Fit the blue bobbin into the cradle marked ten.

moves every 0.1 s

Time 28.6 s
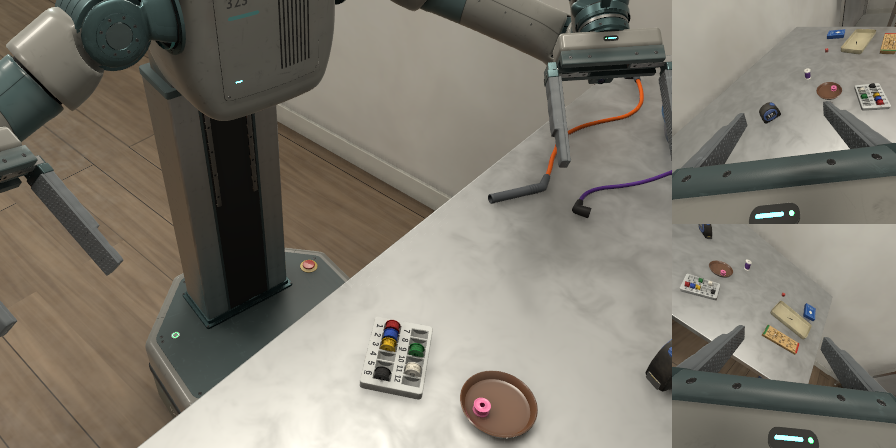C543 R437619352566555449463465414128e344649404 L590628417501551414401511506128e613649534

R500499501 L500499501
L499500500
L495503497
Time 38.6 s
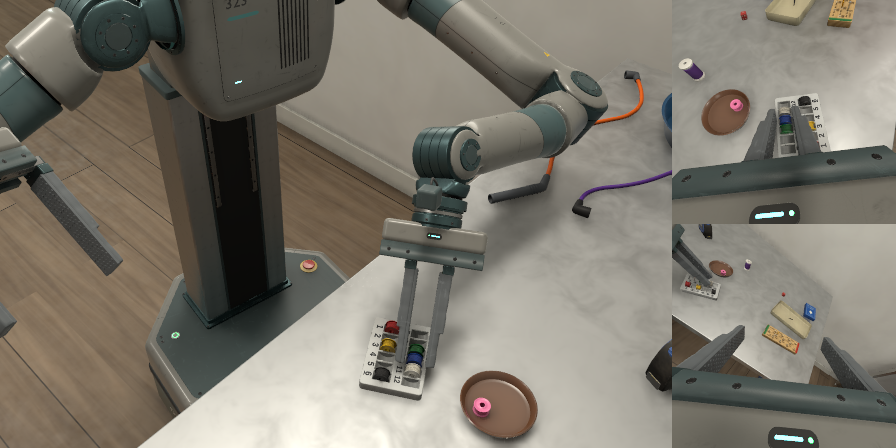C543 R437619352566555449463465414128e344648404 L525676374485571431402500522026e594647480

L500495502499500500500
L500490502
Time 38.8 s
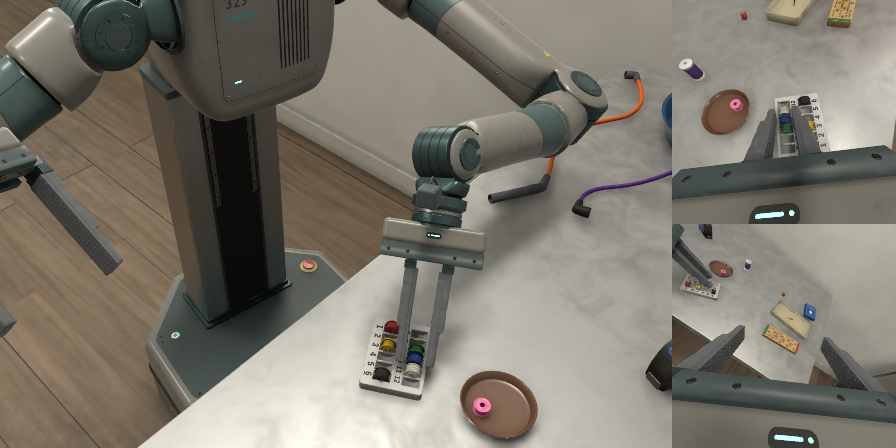C543 R437619352566555449463465414128e344648404 L525675375485571431402500522026e594647480

L501480506497500501500
L502472511497500501500e510488505
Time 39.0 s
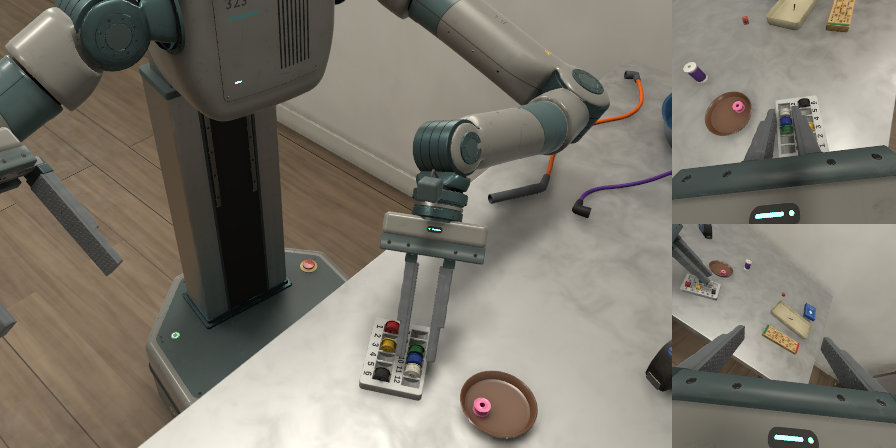C543 R437619352566555449463465414128e344648404 L525673375484570430402500522026e594646480

L505464520496500501500e515485511
L507458528495501501500e519484517
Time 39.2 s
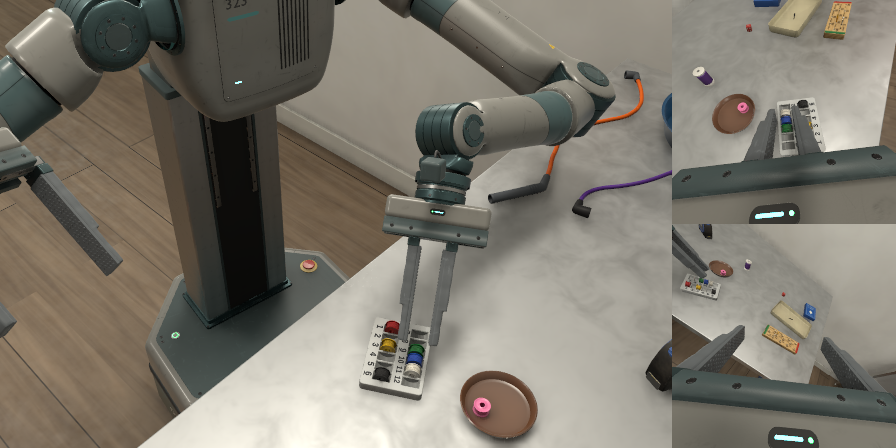C543 R437619352566555449463465414128e344648404 L526667378484568429402500522026e596644482

L508457533495501501500e521484521
L508459535495501501500e520484522
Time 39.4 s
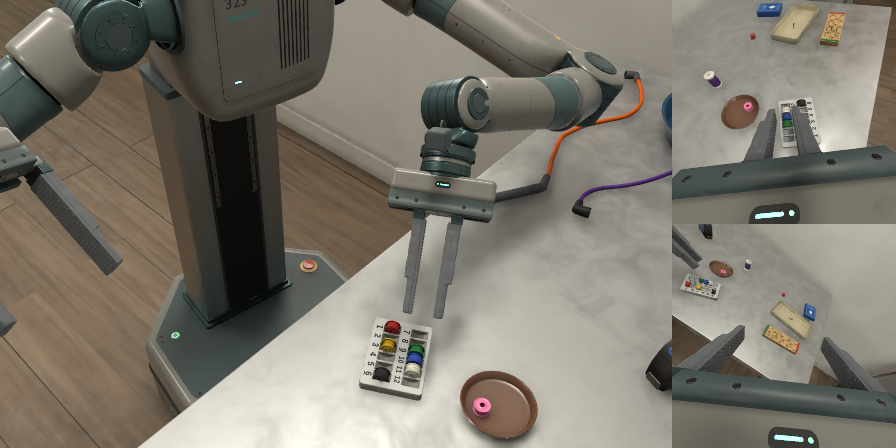C543 R437619352566555449463465414128e344648404 L527662382483567427403500522026e600641485

L507464532496501501500
L506471527497500501500
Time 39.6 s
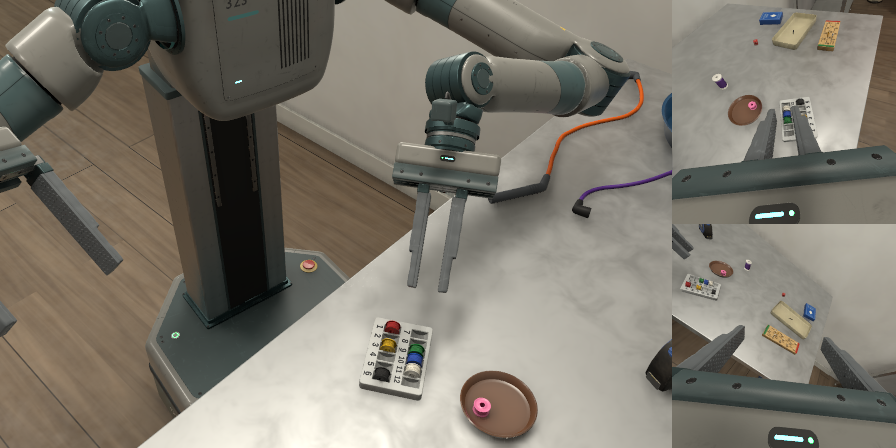C543 R437619352566555449463465414128e344648404 L529654389483564425403500523026e603638488

L504481518498500501500
L502490510
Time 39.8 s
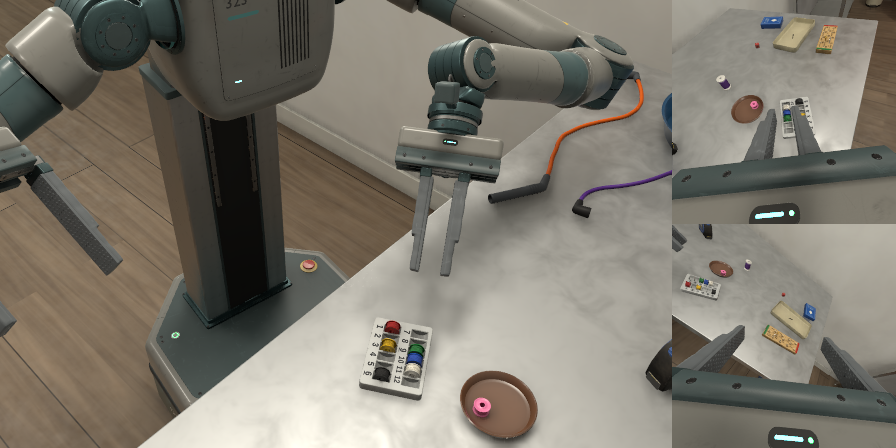C543 R437619352566555449463465414128e344649404 L529652391483563425403500523026e605637491

hold
hold
